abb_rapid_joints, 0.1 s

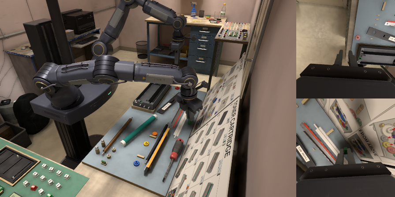R joints -8 75 25 34 -38 73 -34, 687 -18 59, 10 16 -98, 85 -52 0, 11. L joints 14 26 5 83 -23 69 -1, 500 344 166, 1 -1 -100, 1 -100 1, 18. Torso joints 517. Base. Camera 818 -738 636, -36 75 -55, 91 42 -2
T_ROB_R: MoveAbsJ [-7.7,75.5,25.4,33.6,-38.2,73.1,-34.2], vmax, fine, tool0;
T_ROB_R: g_MoveTo 11.0;
T_ROB_L: MoveAbsJ [13.8,25.9,5.3,83.2,-23.4,68.8,-0.8], vmax, fine, tool0;
T_ROB_L: g_MoveTo 17.6;
Set_torso [516.7];
Set_base [0.0,0.0,0.0];

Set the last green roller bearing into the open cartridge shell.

T_ROB_R: MoveAbsJ [-7.5,75.1,25.3,34.5,-38.4,72.4,-33.9], vmax, fine, tool0;
T_ROB_R: g_MoveTo 8.2;
Set_base [0.0,-0.1,0.0];
